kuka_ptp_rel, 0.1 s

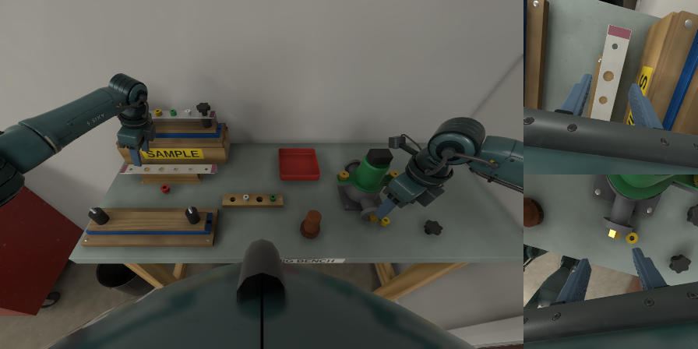R joints 57 70 -68 118 -104 84 15, 389 -304 119, 4 4 -100, 51 -86 -2, 58. L joints 71 37 -74 61 -119 92 112, 581 360 105, 0 26 -97, 100 0 0, 52. Torso joints 492. Base. Head 0 49. Camera 107 0 557, 66 0 -75, 0 -100 0

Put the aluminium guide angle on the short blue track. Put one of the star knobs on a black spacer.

R: PTP_REL {A1 0.11, A2 -0.15, A3 0.27, A4 -4.39, A5 0.58, A6 0.01, A7 -2.98}
